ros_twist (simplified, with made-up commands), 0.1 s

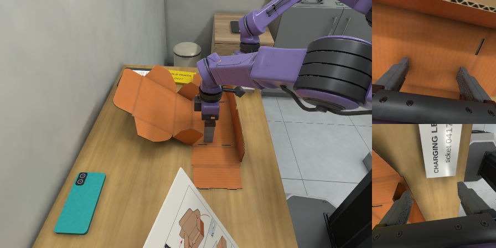R 420 -249 45, -4 26 -97, -99 -15 0, 88. L 536 -33 15, 0 0 -100, -15 99 0, 93. Base. Camera 514 540 566, 12 -72 -69, -99 -16 0

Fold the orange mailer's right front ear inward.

right_twist: {linear: {x: 0.110, y: 0.084, z: -0.001}, angular: {x: 0.00, y: 0.00, z: 0.00}}
right_gripper: {position: 0.088}
left_twist: {linear: {x: 0.000, y: 0.000, z: 0.000}, angular: {x: 0.00, y: 0.00, z: 0.00}}
left_gripper: {position: 0.094}
cmd_vel: {linear: {x: 0.000, y: 0.000}, angular: {z: 0.00}}
